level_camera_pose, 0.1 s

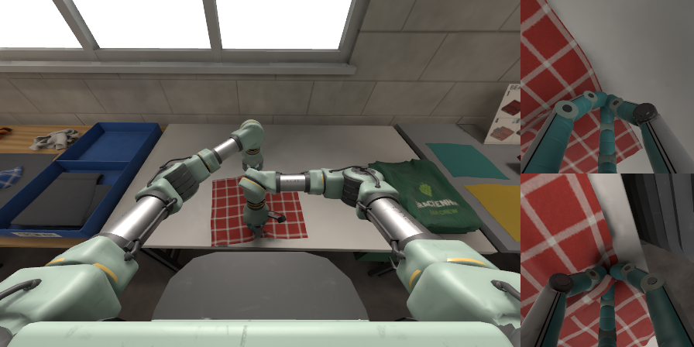R -11 630 266, 2 98 -17, -80 -9 -59, 7, tips 0 -10 147, 11 6 148, -10 6 147. L -34 578 534, -3 97 23, -10 -24 97, 0, tips 0 4 147, 8 -3 147, -7 -4 147. Base. Head 0 49. Camera 1466, 0 75 66, 100 0 0
R497658317502598483420491441007t500500500i500500500m500500500 L492645384497597523490476597000t500500500i500500500m500500500 B500500500 E500500

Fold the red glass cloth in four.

R497658317502598483419491441000t500505500i493496499m505497500 L492645384497597523490477597015t500483489i479510486m521512485
